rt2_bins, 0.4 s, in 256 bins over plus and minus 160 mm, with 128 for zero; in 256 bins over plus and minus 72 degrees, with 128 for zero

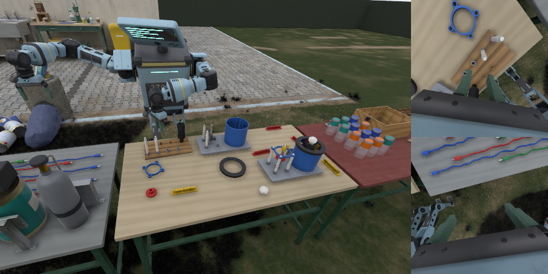R 223 -710 328, 0 0 -100, 0 -100 0, 110. L 438 -67 192, 0 0 -100, -87 -49 0, 34. Base. Camera 1403 -49 833, -78 21 -59, 23 97 4

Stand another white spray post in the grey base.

0 128 128 128 128 128 128 0 132 108 116 128 128 128 176 128 128 128
